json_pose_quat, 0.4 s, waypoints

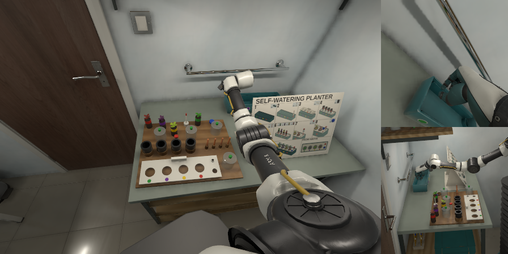R 617 -623 114, 9 -31 -95, 92 -34 20, 0, tips 15 37 124, 16 57 126, 6 43 74, -10 40 66, -21 39 60. Base. Head -28 45. Camera 89 -44 623, 59 -33 -74, -47 -88 2
{"arm": {"position": [0.617, -0.623, 0.114], "rotation": [0.153, 0.818, 0.552, -0.049], "gripper": 0.000, "thumb": [0.015, 0.037, 0.124], "index": [0.016, 0.057, 0.126], "middle": [0.006, 0.043, 0.074], "ring": [-0.010, 0.040, 0.066], "little": [-0.021, 0.039, 0.060]}, "base": [0.000, 0.000, 0.000], "head": [-0.489, 0.786]}

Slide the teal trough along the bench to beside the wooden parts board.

{"arm": {"position": [0.620, -0.631, 0.106], "rotation": [0.157, 0.817, 0.552, -0.050], "index": [0.016, 0.058, 0.126], "middle": [0.006, 0.044, 0.075]}, "base": [0.000, 0.000, 0.001]}
